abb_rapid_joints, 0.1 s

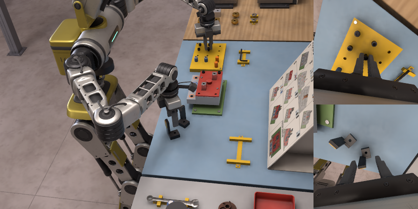R joints 86 56 -89 125 -93 90 39, 355 -195 970, 0 0 -100, 51 -86 0, 50. L joints 91 70 -103 104 -93 78 -38, 414 353 920, 0 0 -100, 95 31 0, 12. Torso joints 440. Base. Camera 670 -1291 2017, -24 72 -65, 97 22 -12
T_ROB_R: MoveAbsJ [86.1,55.8,-88.9,124.9,-93.1,89.6,38.7], vmax, fine, tool0;
T_ROB_R: g_MoveTo 50.2;
T_ROB_L: MoveAbsJ [90.6,69.9,-103.1,103.9,-92.8,77.8,-37.9], vmax, fine, tool0;
T_ROB_L: g_MoveTo 11.8;
Set_torso [440.4];
Set_base [0.0,0.0,0.0];

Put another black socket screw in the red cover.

T_ROB_R: MoveAbsJ [86.1,55.8,-88.9,124.9,-93.1,89.5,38.6], vmax, fine, tool0;
T_ROB_L: MoveAbsJ [92.9,68.6,-101.2,105.8,-91.2,81.6,-28.0], vmax, fine, tool0;
T_ROB_L: g_MoveTo 0.0;
